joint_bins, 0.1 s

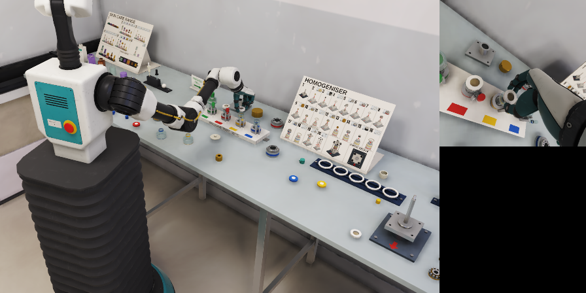R joints 47 12 61 -4 -73 19, 658 -376 112, 0 0 -100, 91 -42 0, 30, tips 15 22 124, 24 67 126, 6 67 125, -10 41 61, -21 40 56. Torso joints 391. Base. Camera -993 -837 1017, 79 27 -55, 34 -94 2

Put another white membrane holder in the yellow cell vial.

127 128 126 128 130 128 40 128 128 128 128 128 128 128 128 128 128 128 128 128 128 128 128 128 128 128
